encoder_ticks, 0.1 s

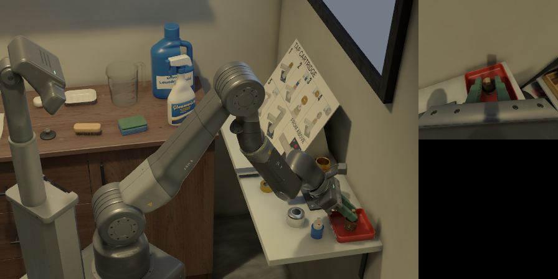R joints 36 51 96 -127 20 -36, 577 -395 922, 39 -61 -68, -84 -54 0, 27. Torso joints 488. Base. Camera -775 -910 2183, 65 49 -59, 61 -79 1
2453,2627,3146,604,2273,1635,27,488,0,0,2048

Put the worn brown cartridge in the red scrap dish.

2453,2629,3145,609,2270,1630,44,488,0,0,2048
